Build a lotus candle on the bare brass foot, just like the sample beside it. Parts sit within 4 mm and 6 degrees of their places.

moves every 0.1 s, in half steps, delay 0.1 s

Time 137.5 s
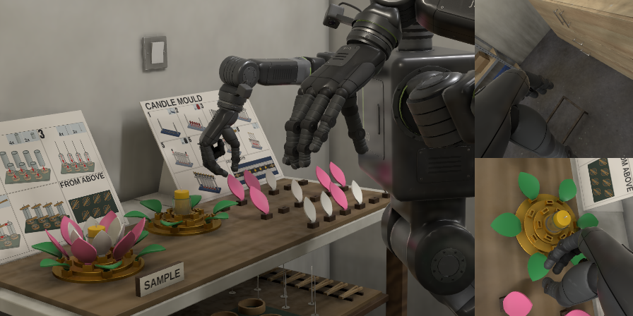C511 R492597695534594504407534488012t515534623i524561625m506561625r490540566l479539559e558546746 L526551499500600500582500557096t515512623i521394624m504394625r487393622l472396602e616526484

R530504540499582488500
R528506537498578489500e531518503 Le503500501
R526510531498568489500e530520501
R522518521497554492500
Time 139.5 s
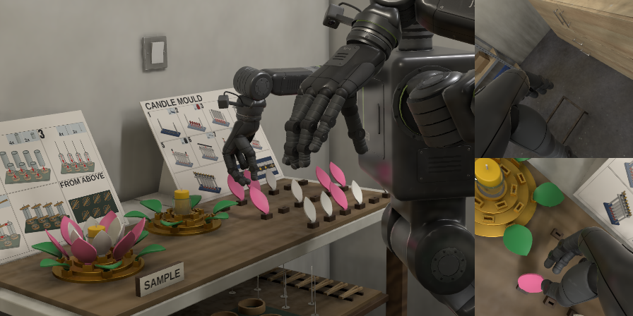C511 R502604703535589472431545557015t515532624i524562626m506562626r490540566l479539560e569551747 L526551499500600500582500557096t515512623i521394624m504394625r487393622l472396602e616526484

R501516487508500494500
R501522484513500494500
R504526485511500495500
R508528487507500495500
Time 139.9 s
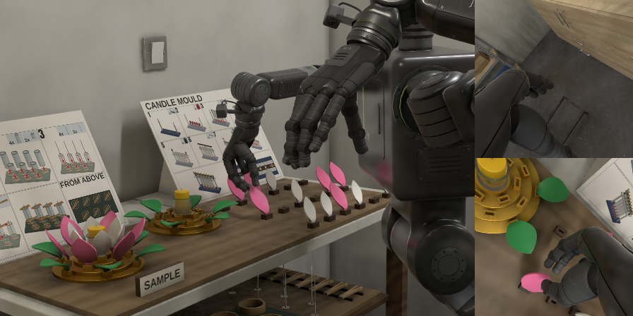C511 R503608701538590478433543560015t515532624i524562626m506562626r490540566l479539560e564549747 L526551499500600500582500557096t515512623i521394624m504394625r487393622l472396602e616526484

R509524492
R508520494
hold
hold
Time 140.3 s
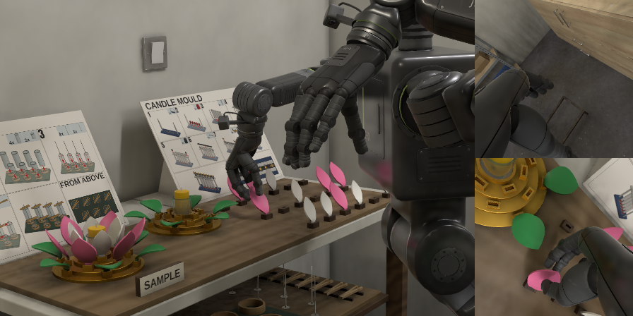C511 R505613700540589479433543561015t515532624i524562626m506562626r490540566l479539560e562549746 L526551499500600500582500557096t515512623i521394624m504394625r487393622l472396602e616526484

hold
Rt500505500i500495500m500494500
hold
Rt500505500i500494500m500494500
Rt500505500i500494500m500494500
